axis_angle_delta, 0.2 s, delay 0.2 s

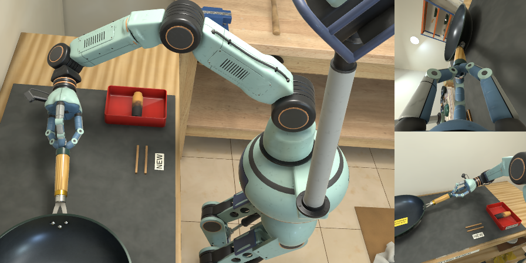R 556 188 136, -15 95 -27, -8 -28 -96, 0, tips 0 -5 144, 8 1 146, -10 5 147. Base. Camera 312 1032 1102, -7 -70 -72, -99 -4 13

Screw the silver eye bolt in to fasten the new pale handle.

position: 0.0 0.1 -0.3; rotation: -0.15 0.95 -0.27 52.8; gripper: 1.9; thumb: 0.0 1.6 -1.0; index: -2.6 -1.2 -2.1; middle: 2.7 -1.5 -2.2
base: 0.0 0.0 0.0
